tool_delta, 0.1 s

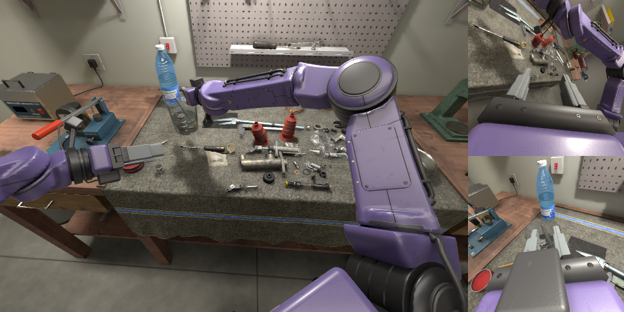R -154 343 657, -51 31 81, 84 -5 54, 30. L -191 333 333, 74 34 57, 62 -68 -39, 59. Camera 1458, 0 72 70, 100 0 0

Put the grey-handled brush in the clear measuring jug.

R501500478500500500500 L500499500500500500500
